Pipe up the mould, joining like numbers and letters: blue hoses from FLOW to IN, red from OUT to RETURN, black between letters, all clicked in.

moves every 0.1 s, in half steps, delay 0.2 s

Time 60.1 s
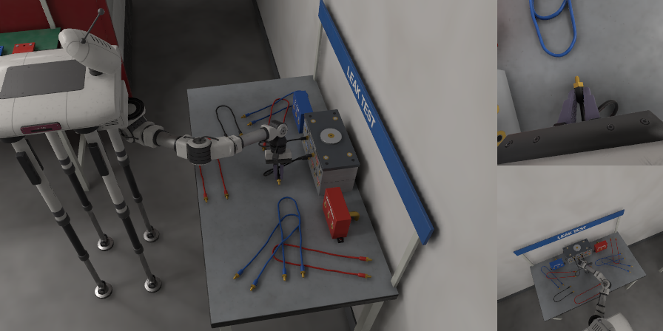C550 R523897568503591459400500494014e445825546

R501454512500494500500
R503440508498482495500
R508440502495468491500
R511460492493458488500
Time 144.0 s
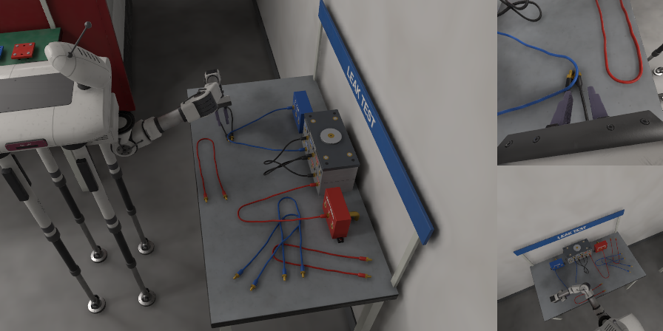C550 R460892645520576438405500470029e447813597

R502500501500500500494
R504510497500498500500
R506528492500498500493
R507536490502498501500
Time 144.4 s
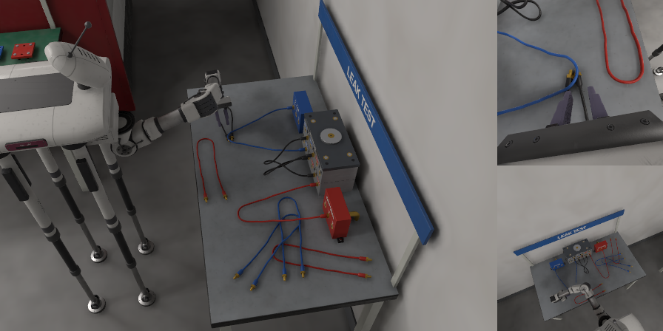C550 R460892645520576439405500469023e447813597

R505534494
R503528495
R501524498500500500522
R503516499
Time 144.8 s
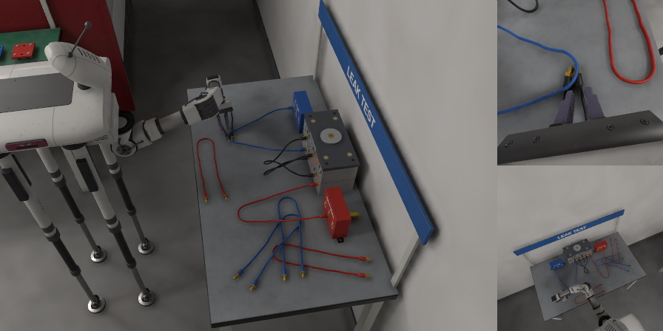C550 R461900643520577439405500468022e449817597

hold
R506502501
R512500503501500498495
R512500503
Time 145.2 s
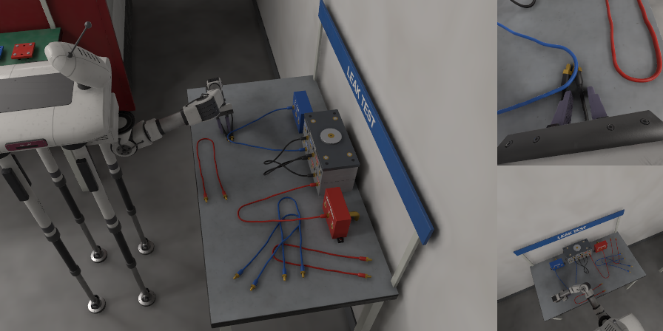C550 R462902643520577439405500468042e449818597

hold
hold
hold
hold
